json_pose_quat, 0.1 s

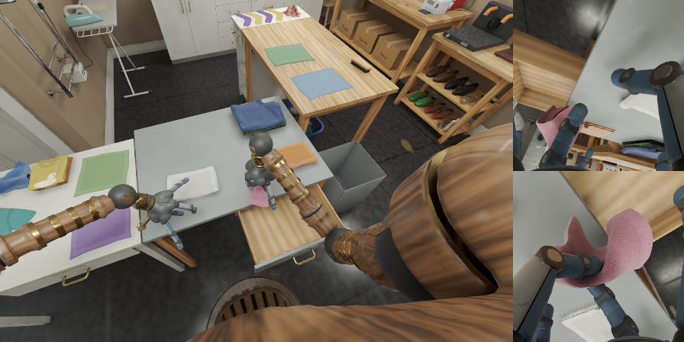R 541 -200 938, 0 0 -100, -16 99 0, 0, tips 0 -10 173, 116 0 177, -19 5 172, -116 0 177. L 549 139 899, 0 -50 -87, 34 81 -47, 50, tips 0 35 179, 143 0 160, 0 -35 179, -146 0 157. Base. Head -20 56. Camera 103 -23 1764, 52 -19 -83, -34 -94 0
{"right": {"position": [0.541, -0.200, 0.938], "rotation": [0.001, 0.081, -0.997, 0.002], "gripper": 0.000, "thumb": [0.000, -0.010, 0.173], "index": [0.116, 0.000, 0.177], "middle": [-0.019, 0.005, 0.172], "ring": [-0.116, 0.000, 0.177]}, "left": {"position": [0.549, 0.139, 0.899], "rotation": [0.046, 0.169, 0.951, -0.254], "gripper": 0.050, "thumb": [0.000, 0.035, 0.179], "index": [0.143, 0.000, 0.160], "middle": [0.000, -0.035, 0.179], "ring": [-0.146, 0.000, 0.157]}, "base": [0.000, 0.000, 0.000], "head": [-0.348, 0.977]}

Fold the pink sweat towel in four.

{"right": {"position": [0.532, -0.200, 0.937], "rotation": [0.001, 0.120, -0.993, 0.002], "thumb": [0.000, 0.010, 0.158], "middle": [0.000, -0.026, 0.145]}, "left": {"index": [0.147, 0.000, 0.156]}, "head": [-0.346, 0.977]}
